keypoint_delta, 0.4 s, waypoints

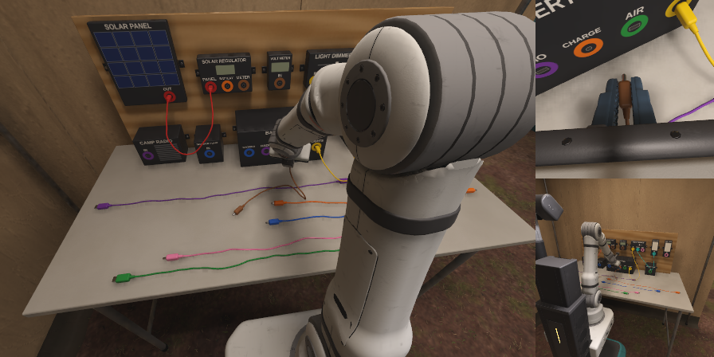R 79 470 582, 16 77 61, 97 -1 -24, 13. Base. Head -8 44. Camera 550, 0 70 72, 100 0 0

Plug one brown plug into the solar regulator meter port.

R499547491520495503495495507 B500500500
